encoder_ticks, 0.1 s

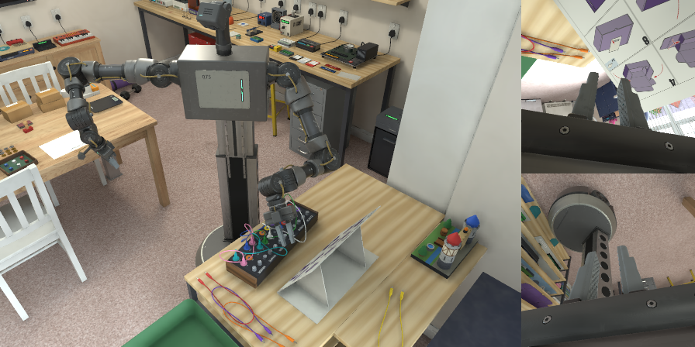R joints 15 93 -44 120 -71 6 -26, 218 -509 1034, -24 20 -95, -62 -79 -1, 24. L joints 31 29 -46 102 7 -88 24, 623 286 1030, 62 32 -71, 4 90 44, 25. Torso joints 924. Base. Camera 1613 288 2115, -78 -8 -62, -8 100 -2
2224,3110,1549,3413,1240,2111,1754,24,2402,2376,1527,3207,2126,1042,2324,25,924,0,0,2048

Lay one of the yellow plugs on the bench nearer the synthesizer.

2224,3110,1548,3413,1242,2111,1754,24,2335,2371,1686,3231,2009,1092,2122,25,924,0,0,2048
